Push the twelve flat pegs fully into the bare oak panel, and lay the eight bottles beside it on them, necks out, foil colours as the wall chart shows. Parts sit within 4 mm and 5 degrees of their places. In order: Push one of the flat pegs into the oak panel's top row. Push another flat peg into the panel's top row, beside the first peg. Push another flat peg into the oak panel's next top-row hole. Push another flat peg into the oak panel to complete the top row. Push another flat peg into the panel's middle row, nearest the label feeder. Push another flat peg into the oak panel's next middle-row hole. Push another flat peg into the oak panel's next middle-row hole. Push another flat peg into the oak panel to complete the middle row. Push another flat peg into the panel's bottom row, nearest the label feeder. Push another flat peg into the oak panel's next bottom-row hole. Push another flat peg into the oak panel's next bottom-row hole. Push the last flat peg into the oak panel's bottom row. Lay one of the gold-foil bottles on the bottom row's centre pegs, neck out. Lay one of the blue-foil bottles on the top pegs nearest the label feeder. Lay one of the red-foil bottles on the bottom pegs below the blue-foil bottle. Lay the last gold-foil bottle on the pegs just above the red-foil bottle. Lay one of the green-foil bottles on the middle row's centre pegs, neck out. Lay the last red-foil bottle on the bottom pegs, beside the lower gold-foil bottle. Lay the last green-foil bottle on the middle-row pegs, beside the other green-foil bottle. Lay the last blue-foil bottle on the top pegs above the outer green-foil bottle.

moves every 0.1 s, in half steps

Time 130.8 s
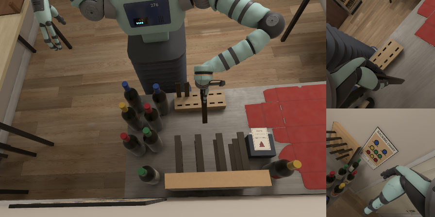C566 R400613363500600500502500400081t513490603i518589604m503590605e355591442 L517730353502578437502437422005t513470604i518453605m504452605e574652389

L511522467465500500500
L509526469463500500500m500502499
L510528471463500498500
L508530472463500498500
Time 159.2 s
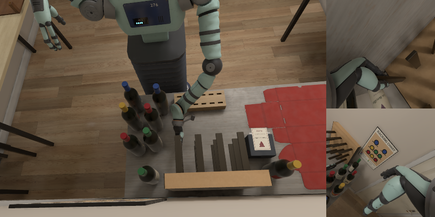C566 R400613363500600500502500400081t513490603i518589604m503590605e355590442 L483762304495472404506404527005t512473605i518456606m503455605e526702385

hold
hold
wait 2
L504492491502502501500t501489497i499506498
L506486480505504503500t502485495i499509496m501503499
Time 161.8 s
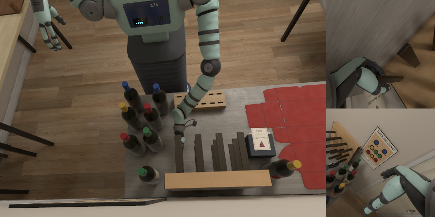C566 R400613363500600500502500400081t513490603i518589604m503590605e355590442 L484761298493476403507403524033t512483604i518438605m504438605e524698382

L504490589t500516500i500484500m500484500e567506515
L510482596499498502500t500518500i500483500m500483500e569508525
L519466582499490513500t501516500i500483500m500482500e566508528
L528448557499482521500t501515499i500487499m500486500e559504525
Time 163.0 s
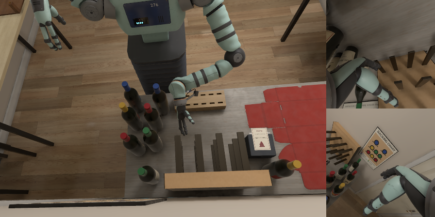C566 R400613363500600500502500400081t513490603i518589604m503590605e356591442 L497732321541494409540412524081t513510603i518412605m504411605e551699392

L506428492512480526500
L508424490515482527500
L512420489517484529500
L516420488517488529500
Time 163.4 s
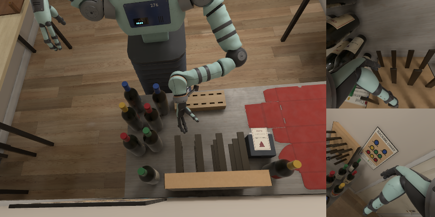C566 R400613363500600500502500400081t513490603i518589604m503590605e356591442 L499717319551515416556419520081t513510603i518412605m504411605e552696390

L520418487517492529500
L522416487517494529500
L522414489517498529500
L522414491515500527500
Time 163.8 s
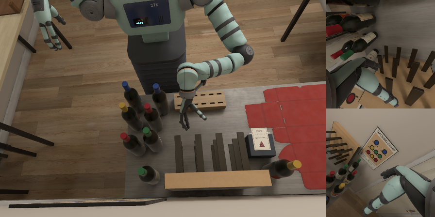C566 R400613363500600500502500400081t513490603i518589604m503590605e356591442 L503699316548537420572432511081t513510603i518412605m504411605e556688387

L521426495509502521500
L518440496505502511500
L510464498
L504488501
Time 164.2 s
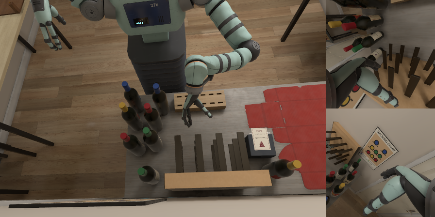C566 R400613363500600500502500400081t513490603i518589604m503590605e356591442 L506689315544543421577437508081t513510603i518412605m504411605e560680385

hold
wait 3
L500498502
L500500500
hold
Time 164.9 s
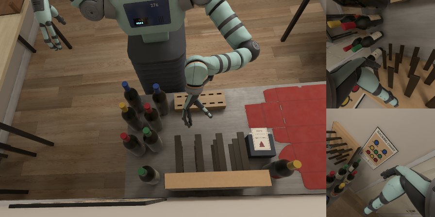C566 R400613363500600500502500400081t513490603i518589604m503590605e356591442 L506689314544543421577437509081t513510603i518412605m504411605e560681385

hold
hold
B500503500
B500511500
B500523500
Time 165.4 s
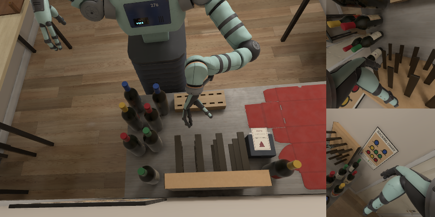C566 R401614363501600500502500400081t513490603i518589604m503590605e358591442 L507689314544543421577436509081t513510603i518412605m504411605e562681385

L511498504 B500535500
B500545500
B500553501
B500559501
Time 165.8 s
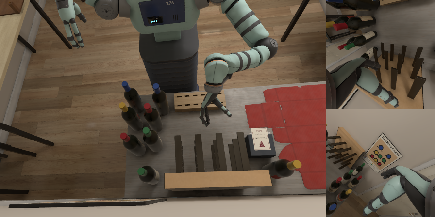C566 R422613363500600500502500400081t513490603i518589604m503590605e378590443 L527689315544543421577437509081t513510603i518412605m504411605e582681386

B499562500
B499562500
B500561500
B500557500
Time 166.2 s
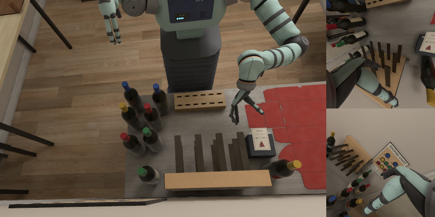C566 R450613364500600500502500400081t513490603i518589604m503590605e404591444 L555689316544543421577437509081t513510603i518412605m504411605e609681386

B500550501
B500542501
B500532500
B500520500
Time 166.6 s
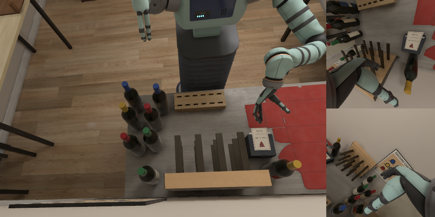C566 R470613364499600500502500400081t513490603i518589604m503590605e423591444 L576690316544544422578437509081t513510603i518412605m504411605e627681387

B500508500
hold
hold
hold
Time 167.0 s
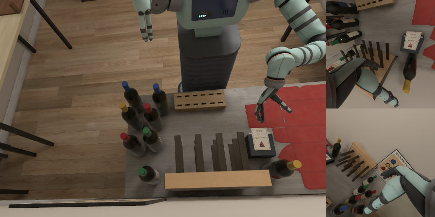C566 R469613364500600500502500400081t513490603i518589604m503590605e425591444 L575689316544543421577437509081t513510603i518412605m504411605e629681387

hold
hold
hold
hold
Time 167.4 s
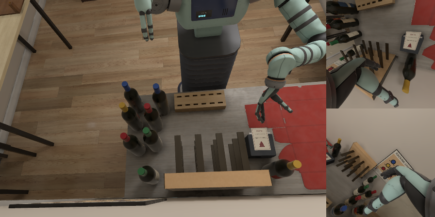C566 R471613365500600500502500400081t513490603i518589604m503590605e425591444 L577689316544543422577437509081t513510603i518412605m504411605e630681387

hold
hold
R497502503 L497502503e506494499
R500514502e510512506 L500516502e516490496
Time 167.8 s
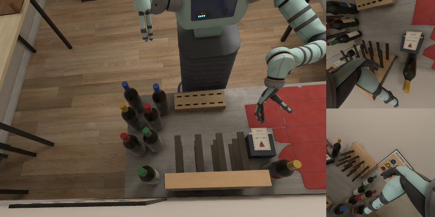C566 R470614364500600500502500400081t513490603i518589604m503590605e425591444 L576690316544543421577437509081t513510603i518412605m504411605e630680387

R504532501e514526509 L502532502e519496494
R504544501e510538508 L504544501e519506494
R502548502e505542505 L504548501e517512494
R500544502e505542503 L500544502e513514493
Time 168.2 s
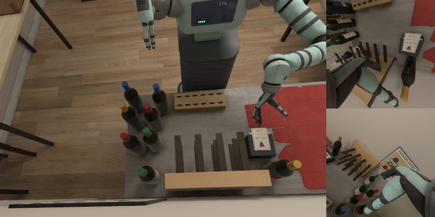C566 R471624364500600500502500400081t513490603i518589604m503590605e427598446 L576700316545543422577437509081t513510603i518412605m504411605e634681386

R498540502e504542501 L498538502e510516491
R497534505e504542501 L498532502e510514491
R499522506e506540501 L500520502e510506490
R499506506 L501504504e506494492
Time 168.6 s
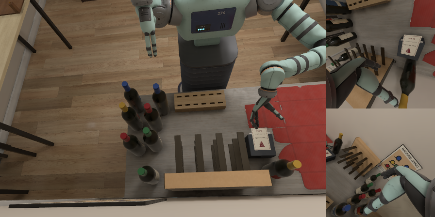C566 R470632364500600500503500400081t513490603i518589604m503590605e428608446 L576708316544543421577437509081t513510603i518412605m504411605e637684384

R501496506 Le502492498
hold
hold
hold
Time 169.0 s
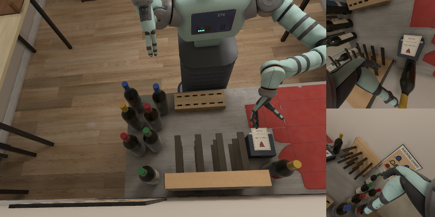C566 R470631365500600500502500400081t513490603i518589604m503590605e428608446 L576708317544543421577437509081t513510603i518412605m504411605e637683384

L517506484501498506500
L533512466501498514500
L536510461503496522500
L531508464504496528500
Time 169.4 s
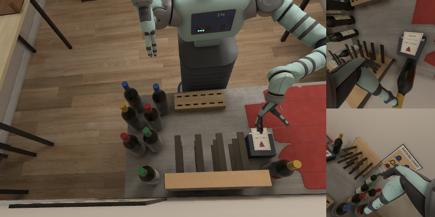C566 R470632364500600500502500400081t513490603i518589604m503590605e428608446 L581710310541549423583445509081t513510603i518412605m504411605e639685387

L523510468505496532500
L515510468505494532500
L511514467505496532500
L511518467507498531500
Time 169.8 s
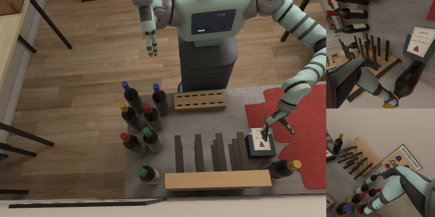C566 R470632365500600500502500400081t513490603i518589604m503590605e428608446 L585713302530561427593466510081t513510603i518412605m504411605e640688389

L517520465507498531500
L525520464507496531500
L527522465507498529500
L525524466504500528500
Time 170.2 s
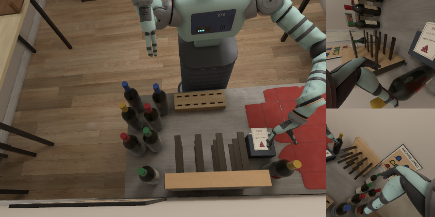C566 R470632364500600500502500400081t513490603i518589604m503590605e428608446 L589719294516572432599488511081t513510603i518412605m504411605e638693388

L519526467503500522500
L512528471503500514500
L505518485
hold
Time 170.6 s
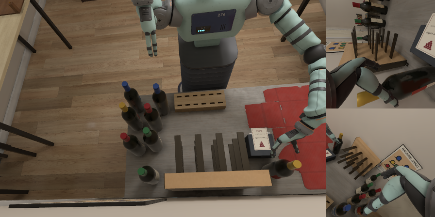C566 R470632364500600500502500400081t513490603i518589604m503590605e428608446 L592725288507575434599500510081t513510603i518412605m504411605e634697386

L500496502498498500500
hold
hold
L501514487
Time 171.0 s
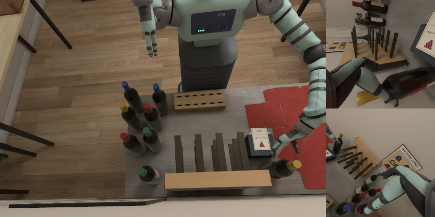C566 R470632365500600500502500400081t513490603i518589604m503590605e428608446 L593725288507574433599500511081t513510603i518412605m504411605e634697386

L502532471500502500500
L502540465
L502544465
L503542469
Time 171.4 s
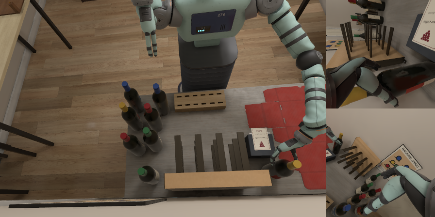C566 R470632364500600500502500400081t513490603i518589604m503590605e428608446 L593734280506575434600501510081t513510603i518412605m504411605e625700381

L502538473
L501532477
L500526484
L500512492
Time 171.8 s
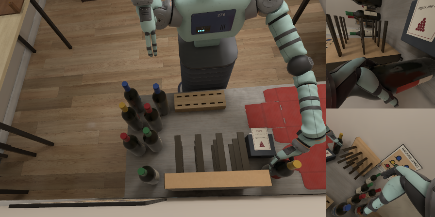C566 R470632365500600500502500400081t513490603i518589604m503590605e428608446 L594742274506574434599501510081t513510603i518412605m504411605e616700376

hold
Li500499500
Li499500500m500502500
Lm500505500
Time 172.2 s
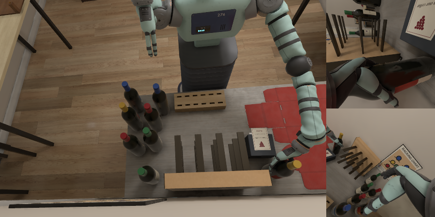C566 R470632365500600500502500400081t513490603i518589604m503590605e428608446 L594743274507574433599500510081t513511603i518411604m504412605e615700375

hold
Lm500505500
Li501500500m500505500
Lm500505500
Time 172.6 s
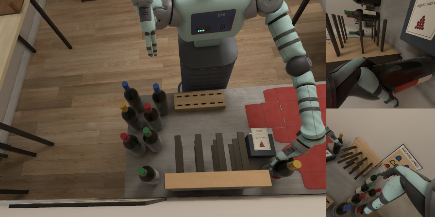C566 R470632365500600500502500400081t513490603i518589604m503590605e428608446 L594742274507574433599500510081t513511603i518412605m504419605e615700375

Lm500505500
Lm500505500
Lt500499500i500501500m499500500
Lt500487503i499508502m500503500
Lt500475504i499515503m500507500
